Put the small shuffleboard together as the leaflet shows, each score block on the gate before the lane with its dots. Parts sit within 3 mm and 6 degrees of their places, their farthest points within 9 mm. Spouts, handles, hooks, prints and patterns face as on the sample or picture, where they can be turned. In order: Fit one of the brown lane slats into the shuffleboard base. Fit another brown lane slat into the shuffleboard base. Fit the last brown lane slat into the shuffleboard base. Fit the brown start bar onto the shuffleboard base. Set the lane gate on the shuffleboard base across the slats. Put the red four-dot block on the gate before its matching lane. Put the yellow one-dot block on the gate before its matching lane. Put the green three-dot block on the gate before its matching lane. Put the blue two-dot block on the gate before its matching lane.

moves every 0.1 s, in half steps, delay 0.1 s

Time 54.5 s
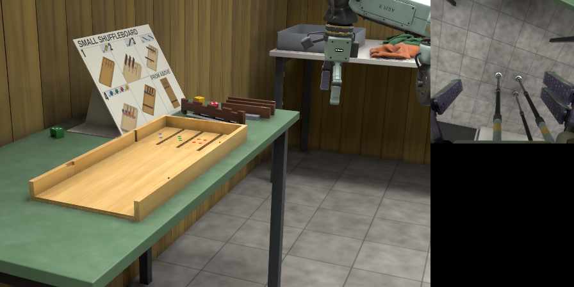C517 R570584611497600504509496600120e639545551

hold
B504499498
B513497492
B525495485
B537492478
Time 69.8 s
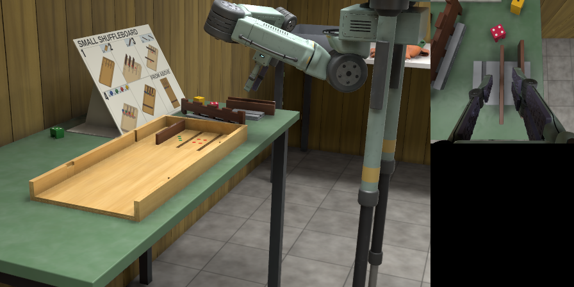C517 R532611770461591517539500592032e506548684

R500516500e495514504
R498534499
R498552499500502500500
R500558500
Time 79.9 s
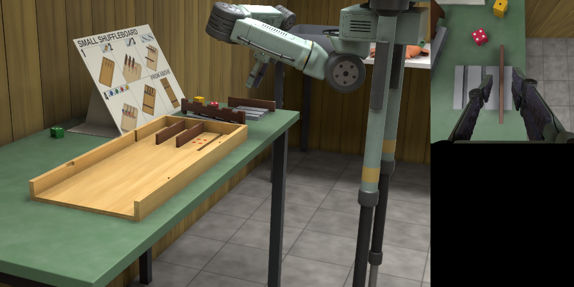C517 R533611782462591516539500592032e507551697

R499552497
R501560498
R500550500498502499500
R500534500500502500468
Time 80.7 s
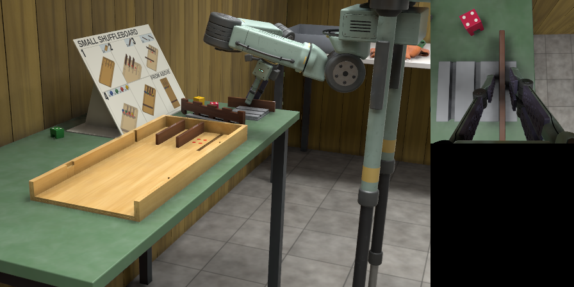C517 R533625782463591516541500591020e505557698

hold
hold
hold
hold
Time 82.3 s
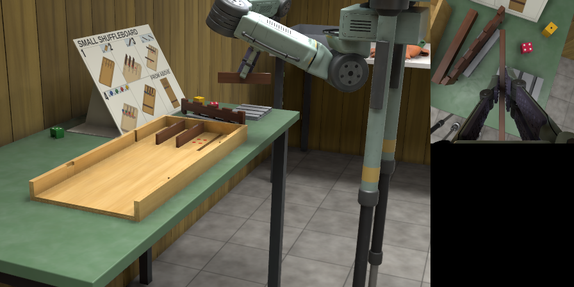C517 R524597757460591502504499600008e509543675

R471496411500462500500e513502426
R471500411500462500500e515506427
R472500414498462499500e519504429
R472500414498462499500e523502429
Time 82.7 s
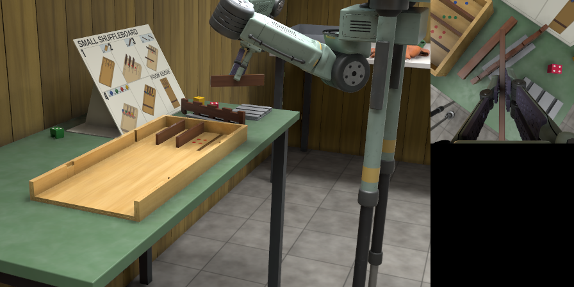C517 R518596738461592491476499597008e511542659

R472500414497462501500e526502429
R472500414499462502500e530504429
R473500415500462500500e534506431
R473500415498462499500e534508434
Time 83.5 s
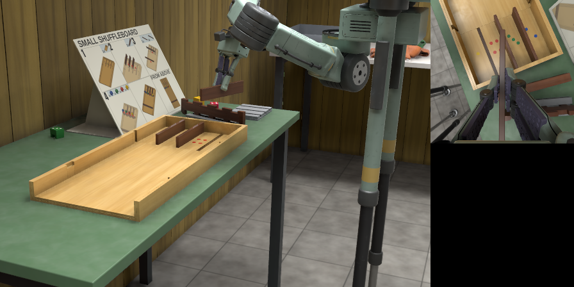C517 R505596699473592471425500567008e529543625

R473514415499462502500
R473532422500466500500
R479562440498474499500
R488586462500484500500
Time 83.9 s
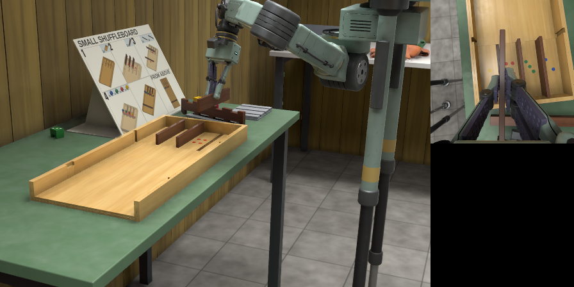C517 R499600683481592465411500547008e536544617

R495590482499492502500
R499574494
R500552500
R500532500
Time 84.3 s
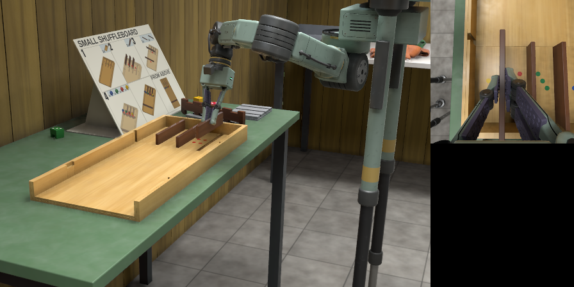C517 R498617677484591462408500539008e535550615

R500512500
R502504501
hold
hold
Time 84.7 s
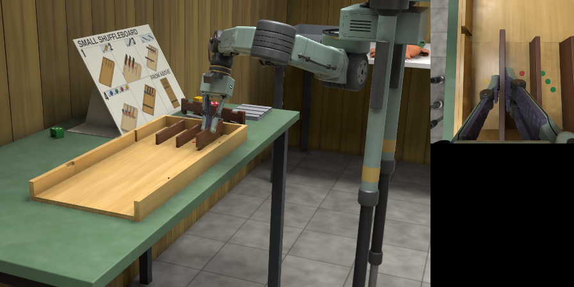C517 R498622677484591463408500540008e534552615

R501504503
R502508504
R502508504
R501506503
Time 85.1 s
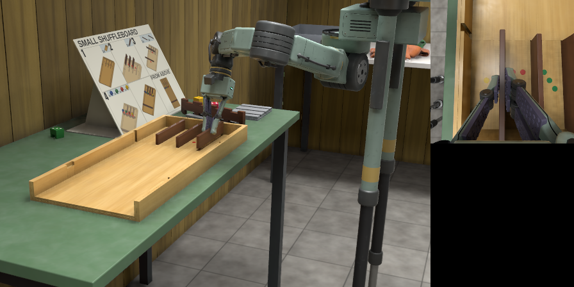C517 R498623678484591463408500540008e534553615

R500506500
R498510499
R498512499
R500514500e496516500
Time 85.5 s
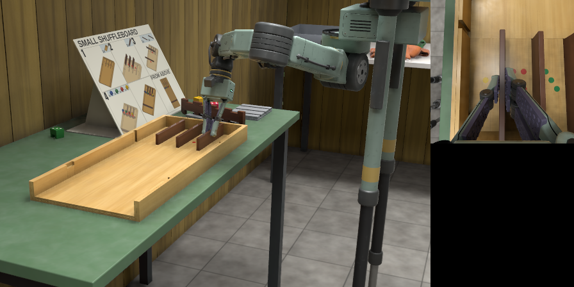C517 R498625678484591463408500539008e533554615

R500516500e497516498
R500518500
R500520500
hold
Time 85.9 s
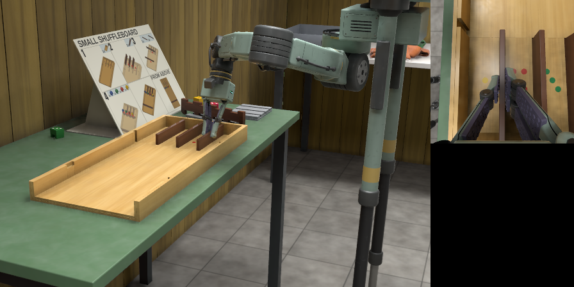C517 R498626678484591463408500540008e533555615

hold
R500512500
R500504500501500498510
R500502500501500498509
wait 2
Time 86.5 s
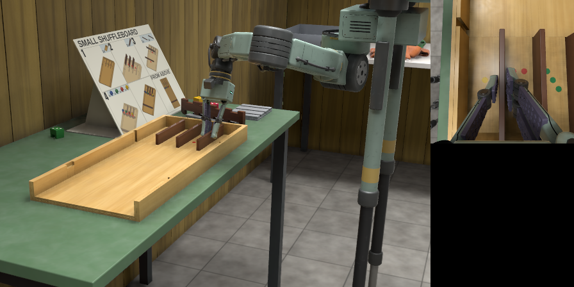C517 R498626678484592463408500540017e533555615

R500496500500498500508
R500486500
R499472502500502500500
R499454509500510500500
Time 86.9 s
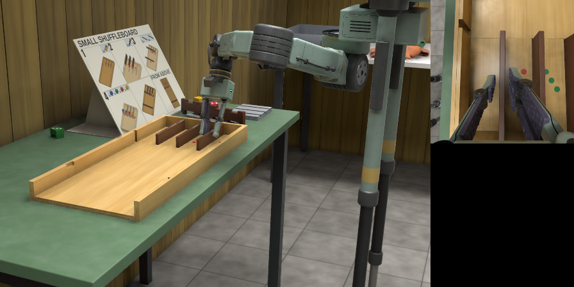C517 R498623678484592463408500539025e533554615

R499442516500518500500
R497450524500528500500
R495466530500534500521
R495474535500536500500
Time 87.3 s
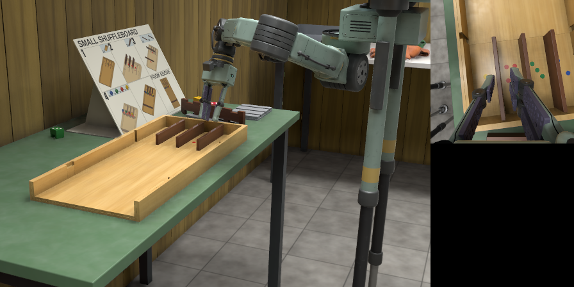C517 R497613682479592466416500554025e535550616

R495478535500536500500
R495478535500536500500
R496480533501536498500
R496482533501538498500
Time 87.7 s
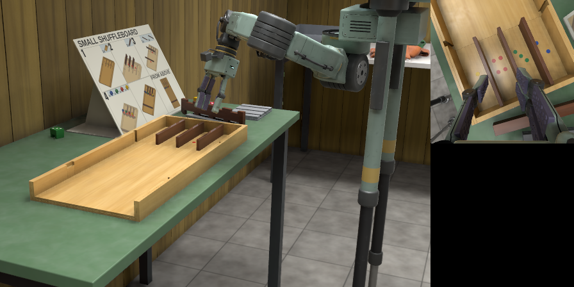C517 R496607690470592474435500576046e533549618

R497482536500538500500
R497482536502536501500
R498484534501536498500
R495484535501538498500
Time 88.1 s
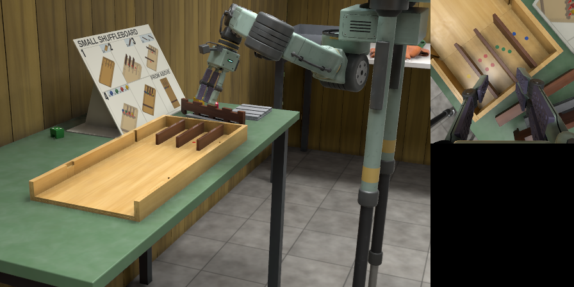C517 R496604698464592484459500591046e532550618

R495484535500538500500e487518501
R496484533500536500500e489514503
R498484534500536500500e490510505
R497484536501536498500
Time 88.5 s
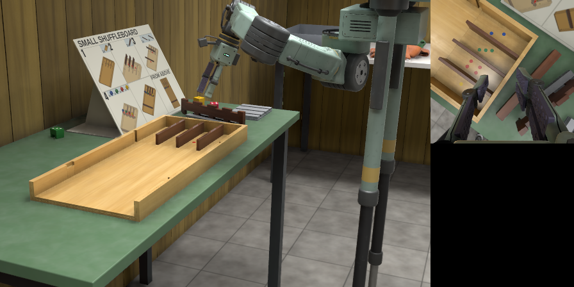C517 R495601704462592493483501598046e530552619

R496486533501534498500
R496488533500536500500
R498488534502536501500
R497490536503536499500
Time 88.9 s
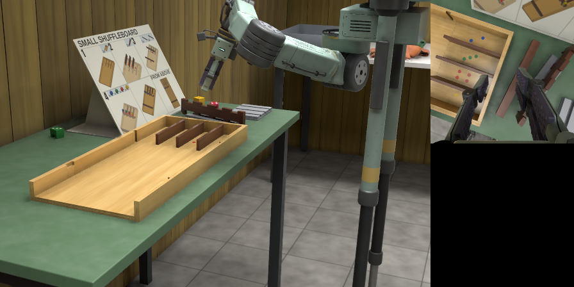C517 R495597712462592503510500600046e527554621

R498490534501536498500
R498492534500536500500
R498496534500536500500
R498506529500532500500
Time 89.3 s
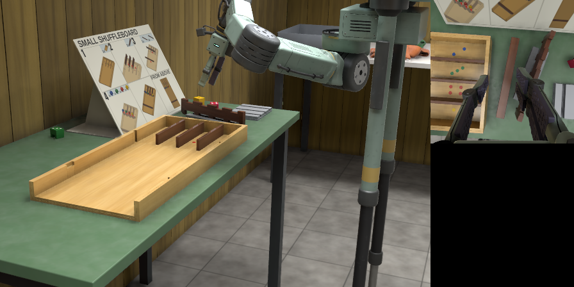C517 R494595719465593514536500593046e525557622

R498512522500526500500
R499518513500516500500
R500520504
R502514501
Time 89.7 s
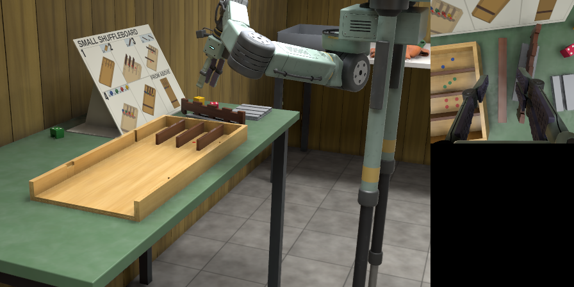C517 R494598723468593519551500586046e522561624

hold
R500500500
hold
R500504500
R500524500
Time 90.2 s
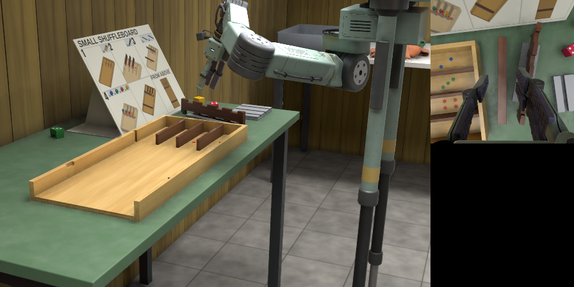C517 R494600723467593519550500586046e522562624

R500548500
R498576499
R500592500
R500594500
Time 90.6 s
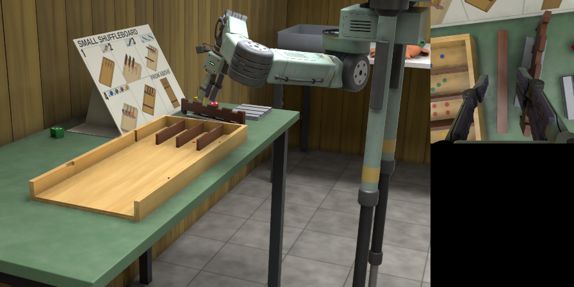C517 R494615723468593519550500586046e522569622

R502586501e498548496
R502562501e498536499
R501536498500500500460e500522500
R501516498500500500460
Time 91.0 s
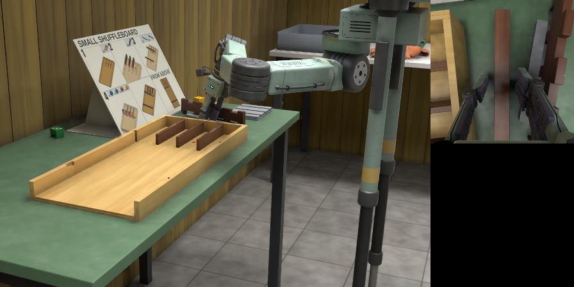C517 R494628724467593519550500586046e521576622

R500506500500500500460
hold
hold
R500500500
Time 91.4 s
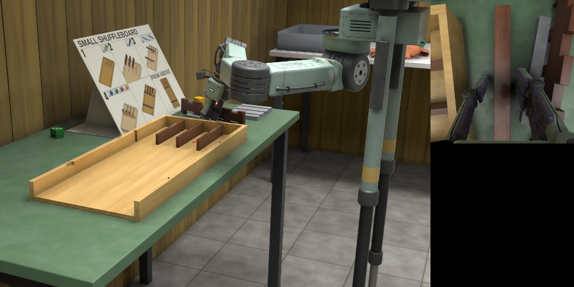C517 R494630724468593519550500586045e521577622

R500500500500500500460
R500500500500500500464
hold
hold
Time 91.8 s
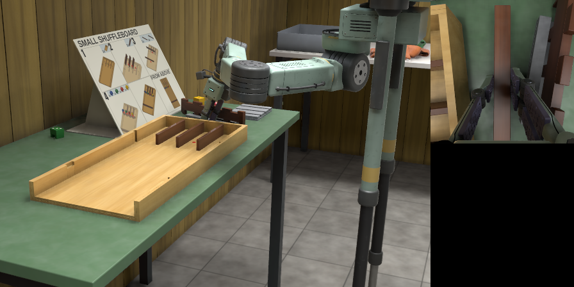C517 R494630723468593519550500586027e521577622

R500486500
R498468499
R497440493
R495416485
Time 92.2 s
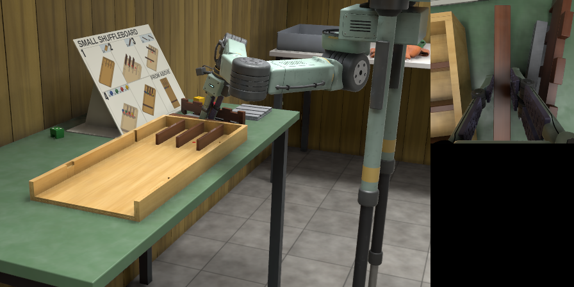C517 R494625723468593519550500586027e521576622

R490408468
R481408451500498500500
R474426432
R469442417500498500500
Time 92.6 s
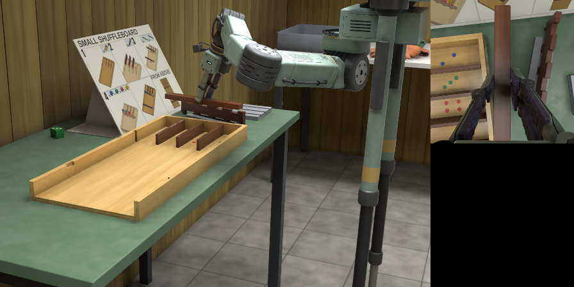C517 R490604713467593519550500587027e529567615

R466460408500496500500
R463474401
R462486398e555528457
R462494398500496500500
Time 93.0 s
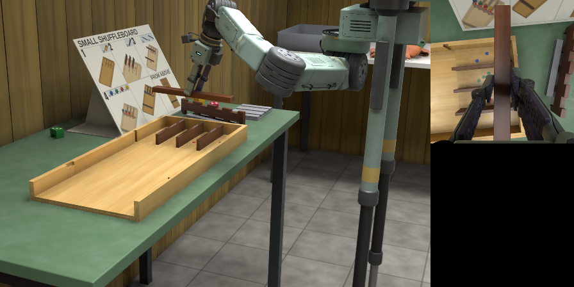C517 R483598695467593519548499588027e538568607

R462498396
R462500398
R461500397497496501500
R464500399
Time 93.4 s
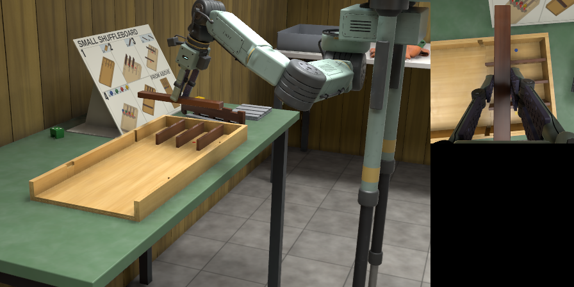C517 R475597673467593518547499588027e549574599

R462498398500496500500
R464498399
R462500398
R462500398497496501500
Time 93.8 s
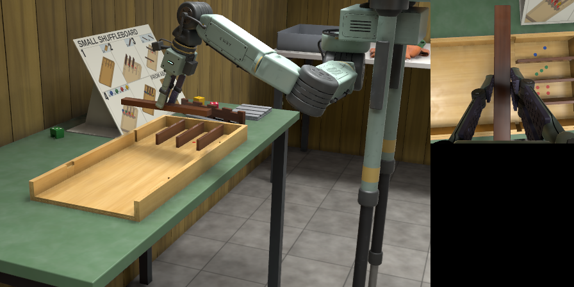C517 R465597648467593518545499589027e557577596

R464500399
R464500399499496502500
R462502396499496502500
R462502398
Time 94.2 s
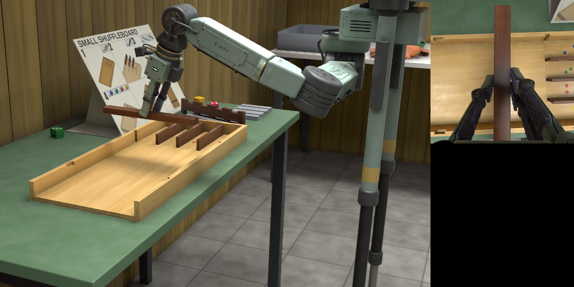C517 R458597628467593517543499590027e558577595

R463502401499496502500
R461504400
R461508400497496501500
R462512403
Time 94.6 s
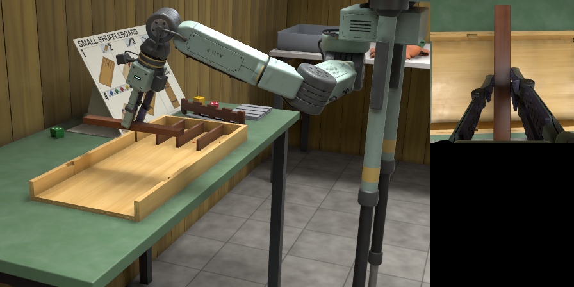C517 R449599604466593516541499591027e553575598

R468520419
R476526440499498502500
R485528467
R493524489
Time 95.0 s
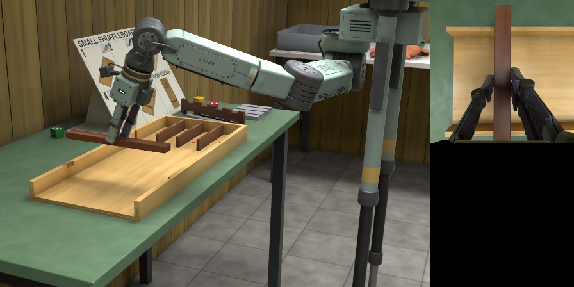C517 R444603590466593516540499592027e548575600

R499512502
R501504503
hold
hold
R499514502500498500500
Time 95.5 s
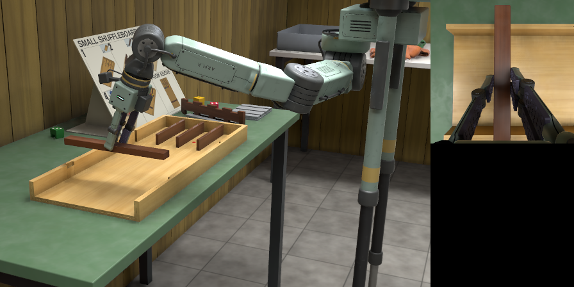C517 R443606590466593515540500592027e548576600

R499530502
R500542500
R500544500
R502536501
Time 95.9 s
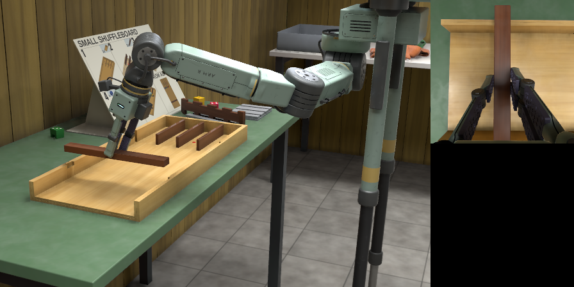C517 R443613590466593515539500592027e550581599

R500524500e504524500
R500514500e497514501
R499510502
R500506500
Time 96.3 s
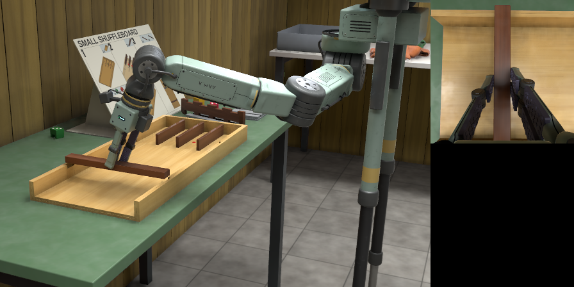C517 R443618590466593515539500592027e550584599

R500508500
R500514500
R499520502
R500524500
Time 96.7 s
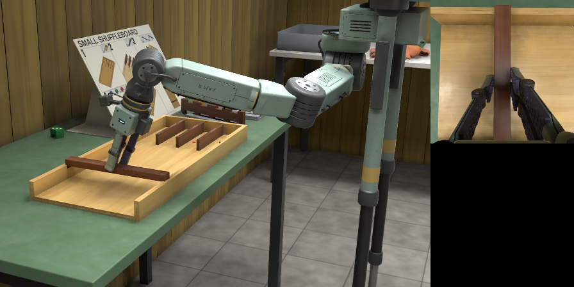C517 R443619590465593515539500592027e550585599

R500524500
R500522500
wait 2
R499512502
R499504502501500498510
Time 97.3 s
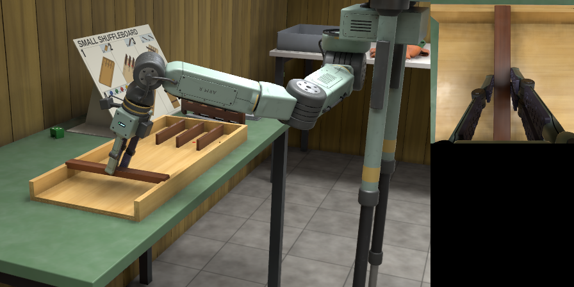C517 R443621590465593515539500592027e550586599

R499502502501500498509
hold
hold
R501498498500500500508
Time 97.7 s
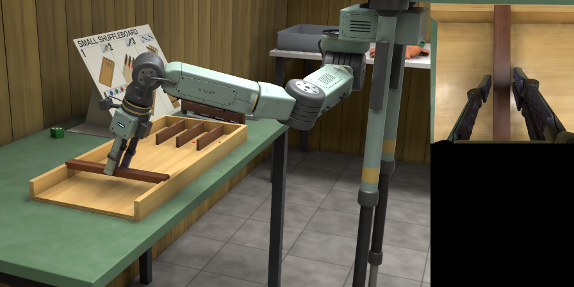C517 R443621591466593515539499592036e550586599

R500486500
R501470503499500502500
R494448520500500507500
R487434539506500513500
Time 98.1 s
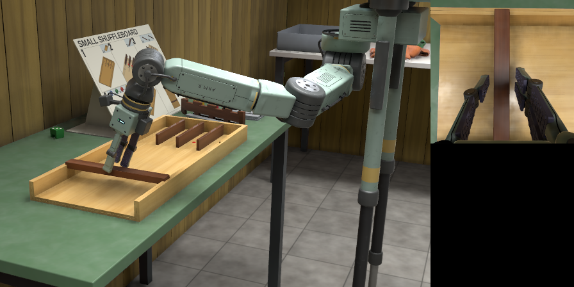C517 R443618591465593515539500592044e550584599

R477442566510502522500
R472460586514504530500
R469470599516504534500
R468474600515504536500
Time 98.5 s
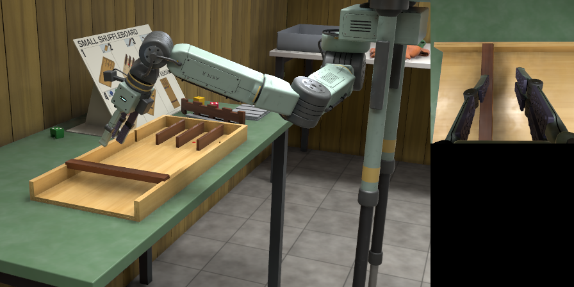C517 R438605607449583523541500591044e554588597

R470480597515504536500
R471486595516504534500
R475496586515504528500
R478506569511504524500
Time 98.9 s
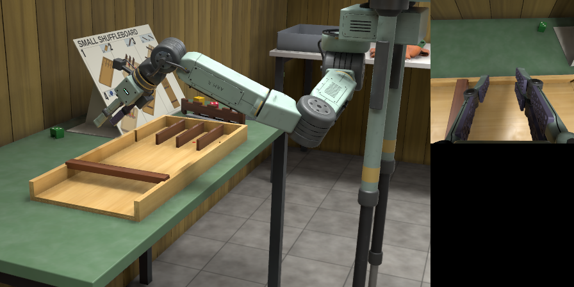C517 R433601625433567532542500591044e556597598

R487516544507502516500
R493518522505500508500
R499512506
hold
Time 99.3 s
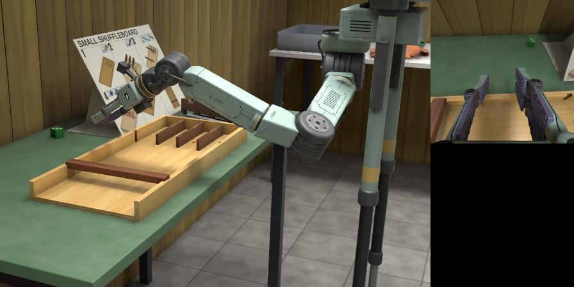C517 R429604636425556536543500590044e557606600

hold
R500500500
R501500503500500500492
R507500511498502499500
R517500525498502496500
